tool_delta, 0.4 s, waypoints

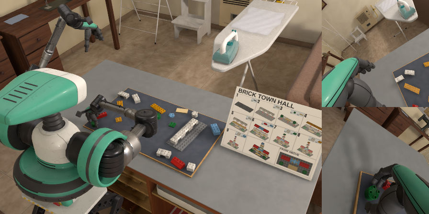R -450 1116 1238, 0 100 0, -60 0 80, 43, tips 15 18 124, 24 76 126, 6 76 125, -10 40 66, -22 40 59. L -376 702 1344, 0 100 0, -48 0 -88, 96, tips 15 12 123, 21 -106 124, 4 -106 125, -13 -107 122, -28 -104 102. Base. Camera 1148, -5 64 77, 100 8 0

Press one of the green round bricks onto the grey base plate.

R500500500500500500474t500514500i500485500m500486500r500500500l500500500 L500500500 B500500500
